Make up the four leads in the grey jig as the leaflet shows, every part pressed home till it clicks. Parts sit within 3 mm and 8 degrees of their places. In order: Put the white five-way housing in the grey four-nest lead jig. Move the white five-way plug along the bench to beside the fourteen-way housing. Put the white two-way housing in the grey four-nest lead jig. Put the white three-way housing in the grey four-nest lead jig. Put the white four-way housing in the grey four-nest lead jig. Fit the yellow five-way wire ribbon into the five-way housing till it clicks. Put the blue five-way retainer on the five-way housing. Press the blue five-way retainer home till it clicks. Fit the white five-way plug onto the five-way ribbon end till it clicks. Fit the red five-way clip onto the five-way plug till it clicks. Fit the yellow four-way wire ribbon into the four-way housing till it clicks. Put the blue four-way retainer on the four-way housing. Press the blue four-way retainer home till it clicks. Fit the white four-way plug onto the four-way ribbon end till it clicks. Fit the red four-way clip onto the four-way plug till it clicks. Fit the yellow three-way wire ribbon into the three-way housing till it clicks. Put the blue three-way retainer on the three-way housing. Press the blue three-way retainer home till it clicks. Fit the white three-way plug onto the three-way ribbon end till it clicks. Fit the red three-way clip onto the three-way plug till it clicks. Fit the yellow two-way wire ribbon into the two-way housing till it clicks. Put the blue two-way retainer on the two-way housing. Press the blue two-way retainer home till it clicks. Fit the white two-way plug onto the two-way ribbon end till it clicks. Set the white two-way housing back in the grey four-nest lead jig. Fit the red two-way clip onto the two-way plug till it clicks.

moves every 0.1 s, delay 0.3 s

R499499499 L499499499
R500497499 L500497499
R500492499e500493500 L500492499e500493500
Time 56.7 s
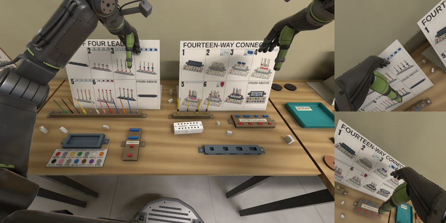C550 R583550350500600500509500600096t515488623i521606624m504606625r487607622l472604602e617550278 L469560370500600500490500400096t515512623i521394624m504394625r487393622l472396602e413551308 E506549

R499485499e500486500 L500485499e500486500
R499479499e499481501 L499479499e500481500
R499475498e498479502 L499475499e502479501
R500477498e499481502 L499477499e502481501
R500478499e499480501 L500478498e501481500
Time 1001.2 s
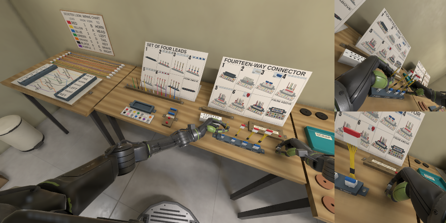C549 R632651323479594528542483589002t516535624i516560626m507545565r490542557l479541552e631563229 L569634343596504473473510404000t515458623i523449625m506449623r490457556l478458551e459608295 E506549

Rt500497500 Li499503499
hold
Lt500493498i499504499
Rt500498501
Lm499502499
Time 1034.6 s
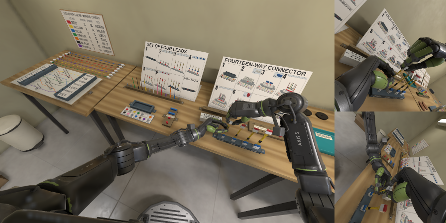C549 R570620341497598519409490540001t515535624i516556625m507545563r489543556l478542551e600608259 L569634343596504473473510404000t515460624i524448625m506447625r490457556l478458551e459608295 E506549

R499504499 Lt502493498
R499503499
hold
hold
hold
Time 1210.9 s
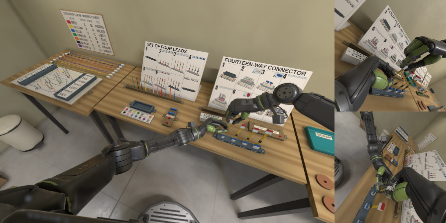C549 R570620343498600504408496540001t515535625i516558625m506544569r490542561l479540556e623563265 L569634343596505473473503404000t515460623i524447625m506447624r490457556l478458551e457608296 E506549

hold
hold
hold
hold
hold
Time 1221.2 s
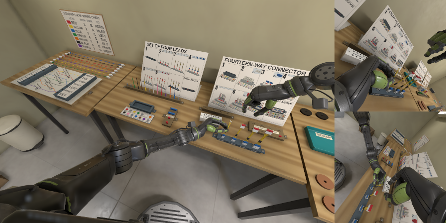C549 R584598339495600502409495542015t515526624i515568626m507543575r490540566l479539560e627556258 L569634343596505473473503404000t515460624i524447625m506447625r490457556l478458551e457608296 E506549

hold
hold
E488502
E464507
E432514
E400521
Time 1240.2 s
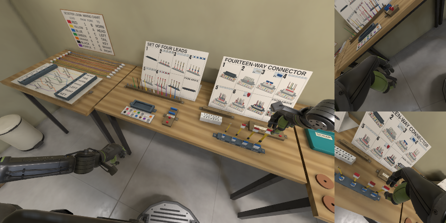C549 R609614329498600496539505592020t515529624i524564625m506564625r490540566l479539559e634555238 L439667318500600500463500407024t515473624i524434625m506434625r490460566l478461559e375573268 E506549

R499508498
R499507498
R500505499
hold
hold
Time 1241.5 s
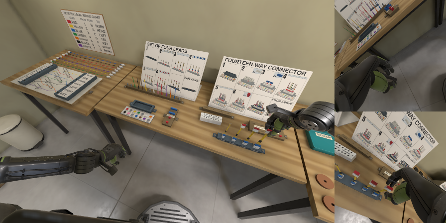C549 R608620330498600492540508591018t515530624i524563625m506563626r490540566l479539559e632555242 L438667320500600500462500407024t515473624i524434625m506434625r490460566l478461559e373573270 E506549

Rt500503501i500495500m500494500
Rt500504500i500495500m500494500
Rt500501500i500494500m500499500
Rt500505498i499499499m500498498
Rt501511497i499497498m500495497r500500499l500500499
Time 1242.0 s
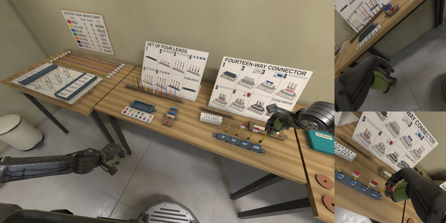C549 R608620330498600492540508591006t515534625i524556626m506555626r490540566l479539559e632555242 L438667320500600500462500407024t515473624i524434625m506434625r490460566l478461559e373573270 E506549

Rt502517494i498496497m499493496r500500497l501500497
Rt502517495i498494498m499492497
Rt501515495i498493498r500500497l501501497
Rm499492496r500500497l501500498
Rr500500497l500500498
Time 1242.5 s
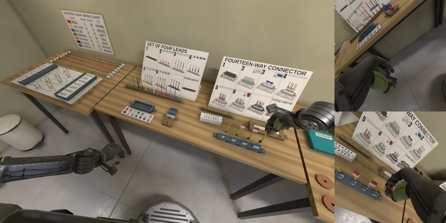C549 R608620330498600492540508591003t515536624i523555625m506554626r490540563l479539557e632555242 L438667320500600500462500407024t515473624i524434625m506434625r490460566l478461559e373573270 E506549

Ri499493497r500500497l500500498
hold
Rr500501497l500501498
hold
hold
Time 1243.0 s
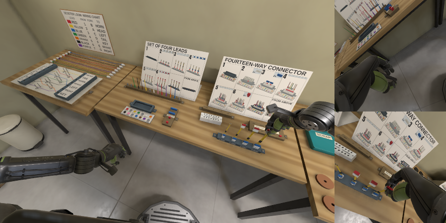C549 R608620330498600492540508591003t515536624i523555625m505554625r491540559l479540554e632555242 L438667320500600500462500407024t515473624i524434625m506434625r490460566l478461559e373573270 E506549

R498498496502500499500r499501499l500501499
R497498493505500498500
R497498491506500498500
R497498492505500498500t500515495r500501499l500501499
R498497495503500499500
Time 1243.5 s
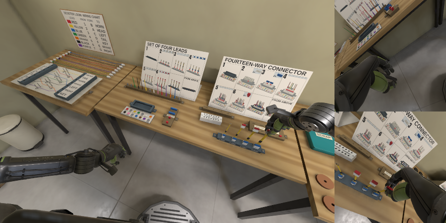C549 R607620329499600496540504592003t515536624i524555625m505554625r490541557l478541552e632555240 L438667320500600500462500407024t515473624i524434625m506434625r490460566l478461559e373573270 E506549

R499495498
R500492499
R500491499
R500490499
R499489499
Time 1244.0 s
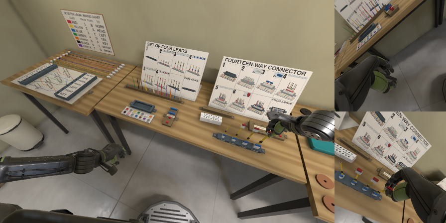C549 R607618327501600500540499592003t514536624i524555625m505554625r490542556l478542551e632555237 L438667320500600500462500407024t515473624i524434625m506434625r490460566l478461559e373573270 E506549

R499489499
R499489499
hold
R500497499
R500499499
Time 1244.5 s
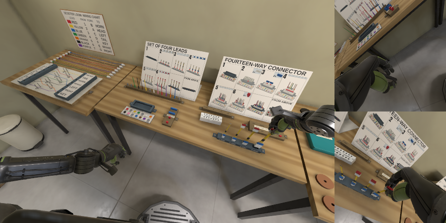C549 R607613327501600500540499592003t514536624i524555625m505554625r490542556l478542551e633554236 L438667320500600500462500407024t515473624i524434625m506434625r490460566l478461559e373573270 E506549

hold
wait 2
R500497487497499501500
R500495475495498502500
R501493468494498503500
R500494464492498503500
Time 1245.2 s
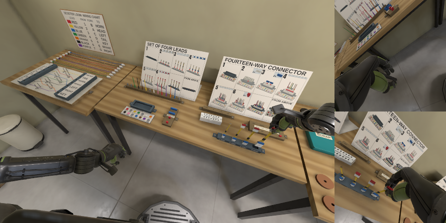C549 R607612327501600500540499592003t514536624i524555625m505554625r490542556l478542551e633553236 L438667320500600500462500407024t515473624i524434625m506434625r490460566l478461559e373573270 E506549

R500496461491499504500
R500498458491499504500
R499500454491499504500
R499502452491500504500
R498506452492500503500e491495463
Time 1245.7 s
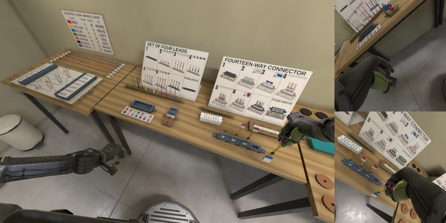C549 R608610309496599488536513592003t514536624i524555625m505554625r490542556l478542551e634551223 L439667318500600500463500407024t515473624i524434625m506434625r490460566l478461559e375573268 E506549

R496511454493500503500
R492523464
R489536475500499500500
R487543485503498498500
R486546491505499497500
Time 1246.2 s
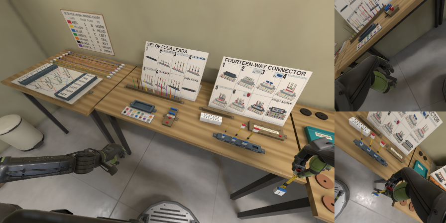C549 R607613283490596473534529589003t514536624i524555625m505554625r490542556l478542551e630547203 L439667318500600500463500407024t515473624i524434625m506434625r490460566l478461559e375573268 E506549

R484546494507499497500
R483546495507499497500
R481544498508499496500
R478541502509499496500
R474537506510499496500
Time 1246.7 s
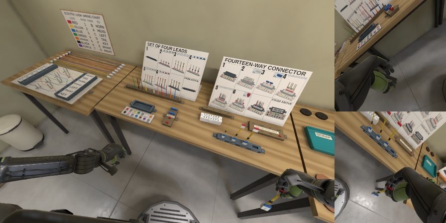C549 R600637275493597479533522592003t514536624i524555625m505554625r490542556l478542551e631547205 L439667318500600500463500407024t515473624i524434625m506434625r490460566l478461559e375573268 E506549

R473533510510499496500e499537556
R476525509509500497500e495537538
R482518505506500498500e494529523
R491508503504500499500e496514514
hold
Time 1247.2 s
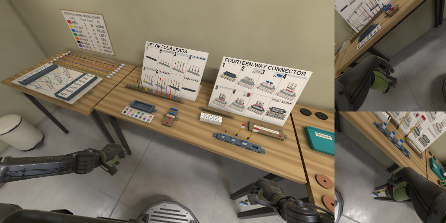C549 R588659277500600494532506595003t514536624i524555625m505554625r490542556l478542551e634561232 L439667318500600500463500407024t515473624i524434625m506434625r490460566l478461559e375573268 E506549

hold
hold
hold
hold
R501500500
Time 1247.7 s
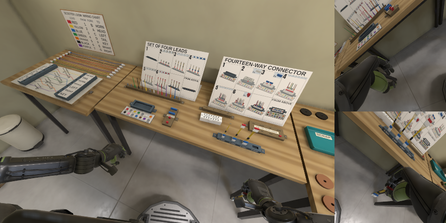C549 R583664279501600500533499595003t514536624i524555625m505554625r490542556l478542551e632568238 L439667318500600500463500407024t515473624i524434625m506434625r490460566l478461559e375573268 E506549

R501500501
hold
R500499500
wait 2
R499513500
R497527501
R496536501
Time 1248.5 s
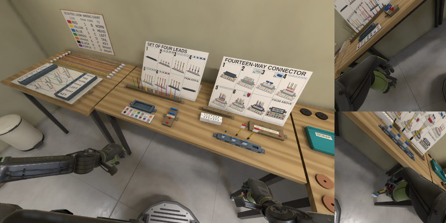C549 R583664279501600500533499595003t514536624i524555625m505554625r490542556l478542551e632568238 L439667318500600500463500407024t515473624i524434625m506434625r490460566l478461559e375573268 E506549

R496538501
R496532501
R497523501
R499512500t500514495i498492497r500501500
Re498502505
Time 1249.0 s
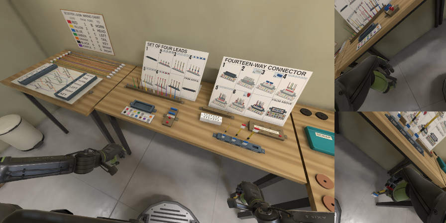C549 R581679280501600500533500595003t514536624i524555625m505554625r490542556l478542551e628579245 L439667318500600500463500407024t515473624i524434625m506434625r490460566l478461559e375573268 E506549

hold
hold
hold
hold
Re501503490
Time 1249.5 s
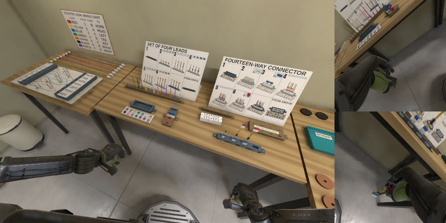C549 R581685280501600500533500595003t514536624i523554625m505554625r490543556l478542551e626583248 L439667318500600500463500407024t515473624i524434625m506434625r490460566l478461559e375573268 E506549

Re502505481
Re501506479
R500499499e500506479
Re500505480
Re499506481
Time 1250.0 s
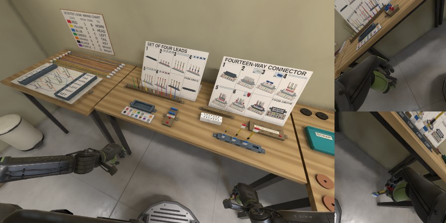C549 R579685281501600500534500594003t514536624i523554625m505554625r490543556l478542551e625584242 L438666320500600500462500407024t515473624i524434625m506434625r490460566l478461559e373572270 E506549

Re499506481
Re498506481
Re497506481
R499500500500499500500e496506482
Re495507481
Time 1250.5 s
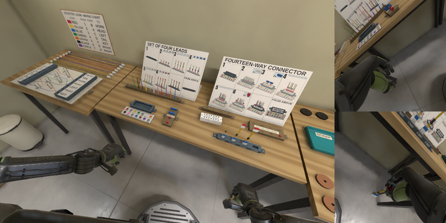C549 R581685280501600500533500594003t514536624i523554625m505554625r490543556l478542551e626587233 L439667318500600500463500407024t515473624i524434625m506434625r490460566l478461559e375573268 E506549

Re495507480
R499499499e494507480
R499499499e493508480
Re491509479
R499500500e489509478
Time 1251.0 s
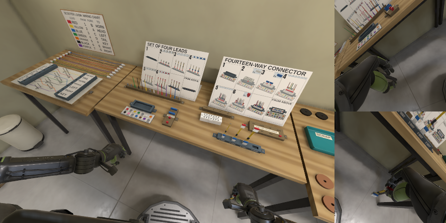C549 R581685280501600500532500595003t514536624i523554625m505554625r490543556l478542551e623591221 L439667318500600500463500407024t515473624i524434625m506434625r490460566l478461559e375573268 E506549

Re488509477
Re486510476
Re484511476
R499499500e482511476
Re482511478
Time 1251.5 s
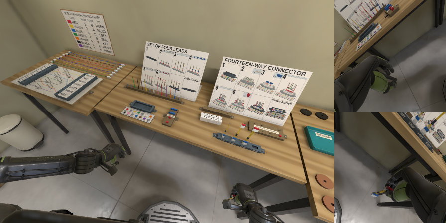C549 R581685280501600500532499595003t514536624i523554625m505554625r490543556l478542551e619595212 L439667318500600500463500407024t515473624i524434625m506434625r490460566l478461559e375573268 E506549

hold
hold
Re498500498
hold
hold
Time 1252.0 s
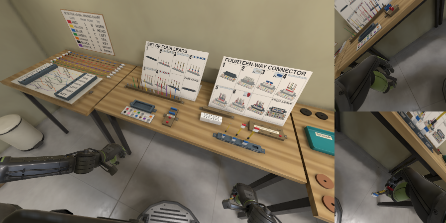C549 R581685280501600500533499595003t514536624i523554625m505554625r490543556l478542551e611600201 L439667318500600500463500407024t515473624i524434625m506434625r490460566l478461559e375573268 E506549

hold
hold
R500500499 L500500500
R500502500 L500502500
R500505500e501505500 L500505500e500506500
R500508500e502509500 L500508500e499510499
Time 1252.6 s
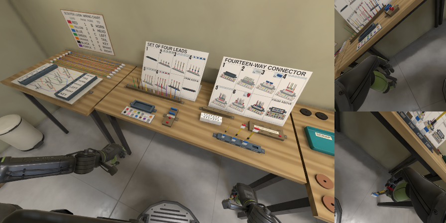C549 R581685280501600501533499594003t514536624i523554625m505554625r490543556l478542551e610600201 L439667318500600500463500407024t515473624i524434625m506434625r490460566l478461559e375573268 E506549

R500511500t502515495i499493497m500493497e501512500 L500511499e499513499
R500514500e500515499 L500513500e500515500
R500518500e500518499 L500517500e500519500
R501521500e500520500 L500521500e500521500
R501523500e499521500 L500523500e501523501
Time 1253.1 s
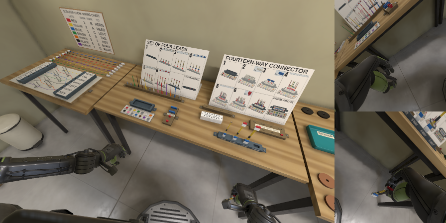C550 R582690276501600501532499595003t514536624i523554625m505554626r490543556l478542551e612606197 L440671313500600500463500407024t515473624i524434625m506434625r490460566l478461559e377578263 E506549

R500524500e498522500 L501524500e502523501
R500521500e499521500 L501521500e501521501
R500520500e500520499 L500520500e500520500
R500519500e500520499 L500520500e500521500
R500519500e500520500 L500519500e500521500
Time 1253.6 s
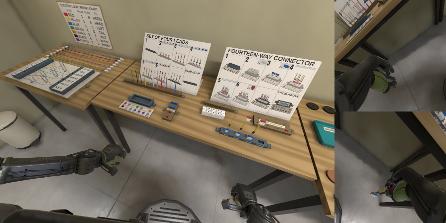C549 R580690280501600501533499594003t514536624i523554625m506554626r490543556l478542551e609604200 L439672319500600500463500407024t515473624i524434625m506434625r490460566l478461559e375577269 E506549

R501520501e500520500 L500519501e500520500
R501519501e501519500 L500519500e500520500
R500519500e500520500 L501519500e500520500
R500519500e501520500 L500519500e500520500
R500520500e500521500 L500520501e500521500
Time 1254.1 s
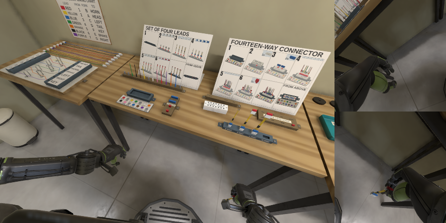C549 R580689281501600501532499595003t514536624i523554625m506554626r490543556l478542551e610604201 L438671318500600500464500407024t515473624i524434625m506434625r490460566l478461559e375577268 E506549

R500521501e500521500 L500521500e500522500
R500521500e500521500 L500520500e500521500
R500521500e500521500 L500521501e500521501
R500520500e500520500 L500520501e500521501
R500520501e500520500 L501520500e500521500
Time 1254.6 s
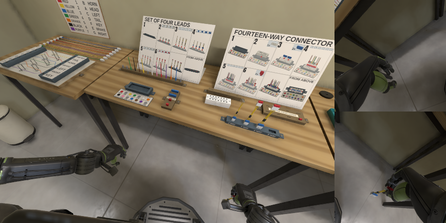C549 R580690278501600501534499594003t514536624i523554625m506554626r490543556l478542551e607604198 L438672318500600500462500408024t515473624i524434625m506434625r490460566l478461559e374577269 E506549

R501519501e500520500 L500519500e500520500
R501519500e501520499 L500519501e500520500
R500521500e500521500 L500520501e500522500
R500521500t503515495i499494498m500492496e500521500 L500521500e500522500
R500521501e500521500 L500522500500500501500e500522500
